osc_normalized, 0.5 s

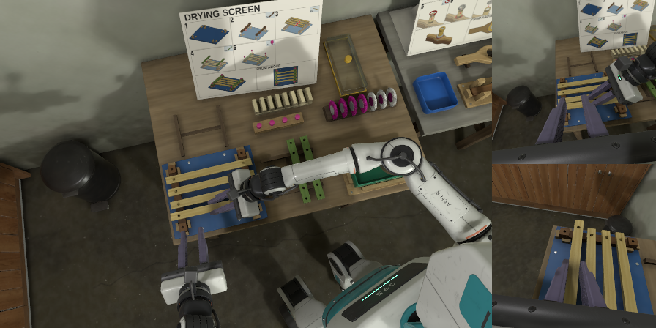R 536 215 867, 21 62 -76, 94 -33 0, 22. L 474 294 1056, 68 -25 -68, -34 -94 0, 31. Base. Camera 366 203 1921, 21 -13 -97, -54 -84 -1

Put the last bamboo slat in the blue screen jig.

[-0.003, -0.006, -0.073, -0.006, -0.008, 0.015, 1.00, 0.000, 0.000, 0.000, 0.000, 0.000, 0.000, 0.52, 0.000, 0.000, 0.000]
